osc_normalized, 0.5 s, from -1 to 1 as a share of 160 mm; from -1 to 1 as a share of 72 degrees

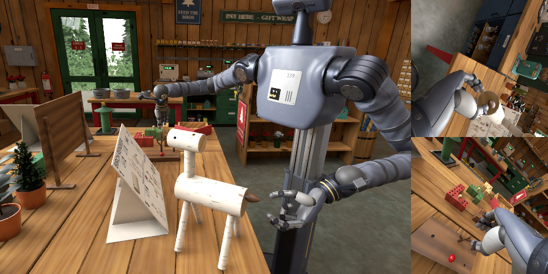R 316 -630 185, 0 0 -100, -42 -91 -1, 32, tips 15 23 124, 21 70 126, 4 70 125, -13 71 122, -28 73 109. L 374 214 187, 73 -68 9, -39 -32 86, 38, tips 15 -21 124, 24 -74 125, 6 -74 125, -10 -40 66, -22 -40 60. Base. Camera 832 552 562, -54 -77 -33, -83 56 2

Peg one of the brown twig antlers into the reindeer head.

[-0.011, -0.006, -0.214, -0.003, 0.004, -0.009, 0.34, 0.000, 0.000, 0.000, 0.000, 0.000, 0.000, 0.000, 0.000, 0.000, 0.000, 0.000, 0.000, 0.000, 0.000, 0.000, 0.000, 0.000, 0.000, 0.000, 0.000, 0.000, 0.21, 0.000, 0.000, 0.000, 0.000, 0.000, 0.000, 0.000, 0.000, 0.000, 0.000, 0.000, 0.000, 0.000, 0.000, 0.000, 0.000, 0.000, 0.000]
